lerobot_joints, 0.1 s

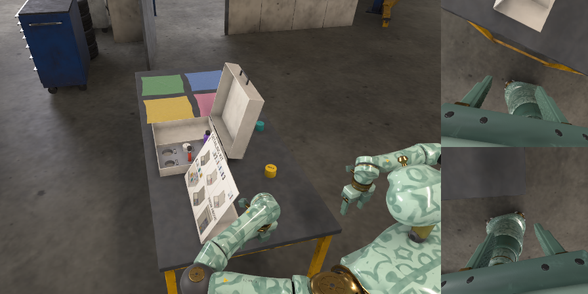R joints 109 50 -105 127 -116 97 -132, 380 -194 200, -1 0 -100, -4 -100 0, 71. L joints 88 59 -78 131 116 -113 107, 403 231 214, 18 -1 -98, -1 -100 0, 79. Torso joints 333. Base. Camera -167 648 1160, 71 -35 -61, -43 -90 1
{"right_j1.pos": 109.2, "right_j2.pos": 50.1, "right_j3.pos": -104.6, "right_j4.pos": 127.1, "right_j5.pos": -116.3, "right_j6.pos": 97.4, "right_j7.pos": -131.9, "right_grip.pos": 65, "left_j1.pos": 87.6, "left_j2.pos": 59.0, "left_j3.pos": -77.8, "left_j4.pos": 131.4, "left_j5.pos": 116.4, "left_j6.pos": -113.3, "left_j7.pos": 107.5, "left_grip.pos": 72, "t1.pos": 332.8, "forward.pos": 0.0, "left.pos": 0.0, "turn_left.pos": 0.0}

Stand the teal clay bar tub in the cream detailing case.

{"right_j1.pos": 109.2, "right_j2.pos": 50.0, "right_j3.pos": -104.6, "right_j4.pos": 127.0, "right_j5.pos": -116.3, "right_j6.pos": 97.4, "right_j7.pos": -131.9, "right_grip.pos": 65, "left_j1.pos": 87.5, "left_j2.pos": 59.1, "left_j3.pos": -77.7, "left_j4.pos": 131.3, "left_j5.pos": 116.3, "left_j6.pos": -113.2, "left_j7.pos": 107.3, "left_grip.pos": 72, "t1.pos": 332.8, "forward.pos": 0.7, "left.pos": -34.3, "turn_left.pos": 1.4}
